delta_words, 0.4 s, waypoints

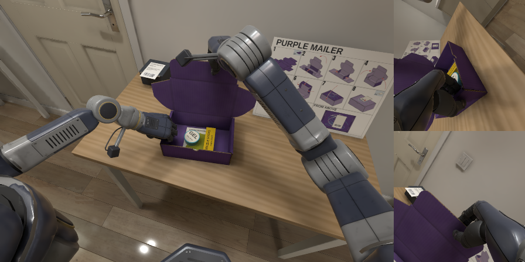R 48 327 484, -3 93 37, -9 -38 92, 0, tips 15 38 124, 21 54 125, 4 51 125, -13 48 122, -28 50 110. L -111 544 394, 6 93 37, -99 2 10, 5, tips 15 -37 124, 21 -57 125, 3 -58 125, -12 -59 121, -28 -53 110. Base. Head 12 52. Camera 1385, 0 79 61, 100 0 0

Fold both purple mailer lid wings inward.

R left 1 near 6 tipaway 7 tipleft 1t502512496i500491497m501497499r500499500l500500500 L left 1 down 3 tipaway 0 close 5t501487495i499506498m500504498r500502500l500500500 B500500500
